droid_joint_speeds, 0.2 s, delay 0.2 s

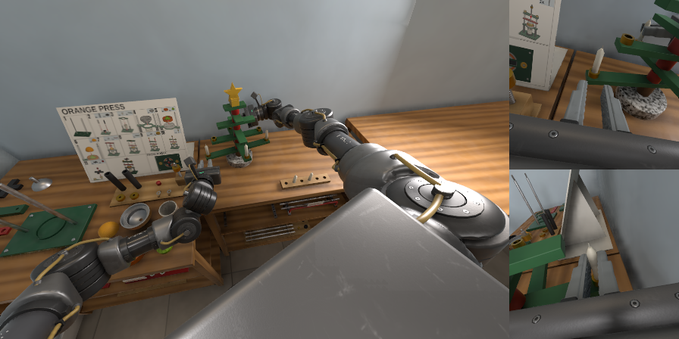R joints 71 34 -99 28 19 70 -92, 747 -318 135, 38 90 -19, 92 -39 0, 11. L joints 55 3 -97 96 46 -66 -139, 585 -123 110, 88 -37 -31, -39 -92 0, 20. Torso joints 659. Camera 115 -42 591, 54 -35 -76, -54 -84 0

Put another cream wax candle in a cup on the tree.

[-0.03, -0.06, 0.01, -0.12, -0.03, 0.05, -0.07, 0.94, -0.01, 0.00, 0.01, -0.01, -0.02, 0.01, 0.01, 0.82, 0.000]
